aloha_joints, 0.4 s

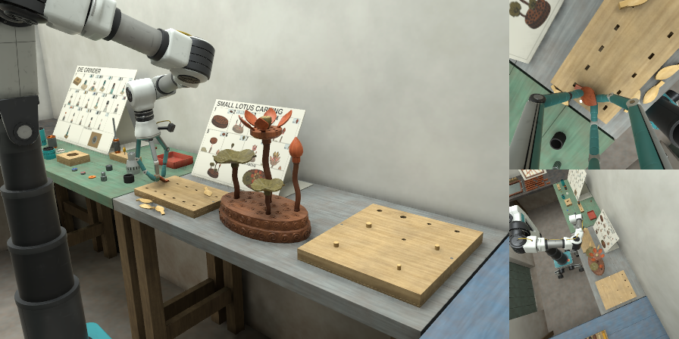R joints 66 10 -100 83 -118 73 68, 429 108 54, 9 2 -100, -97 -21 -9, 17, tips 0 -31 200, 6 3 200, -6 4 200. Torso joints 487. Base. Camera -303 -1208 543, 63 71 -31, 74 -68 -4
[1.155, 0.167, -1.739, 1.455, -2.061, 1.269, 1.195, 0.10, 0.000, -0.031, 0.200, 0.006, 0.003, 0.200, -0.006, 0.004, 0.200, 0.487, 0.000, 0.000, 0.000]

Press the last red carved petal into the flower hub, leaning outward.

[1.155, 0.167, -1.739, 1.455, -2.061, 1.269, 1.195, 0.00, 0.000, -0.023, 0.199, 0.000, 0.001, 0.198, 0.000, 0.000, 0.199, 0.487, 0.000, 0.000, 0.000]
